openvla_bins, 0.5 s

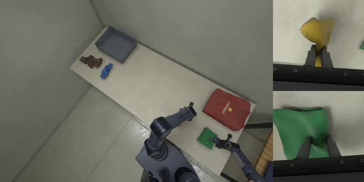R 696 453 1159, -6 18 98, 82 57 -5, 36. L 391 215 1082, 12 31 94, 81 52 -27, 12. Base. Camera 1341, -13 -30 -94

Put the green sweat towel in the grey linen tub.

124 126 129 128 129 128 60 128 128 128 128 128 128 19 128 128 128
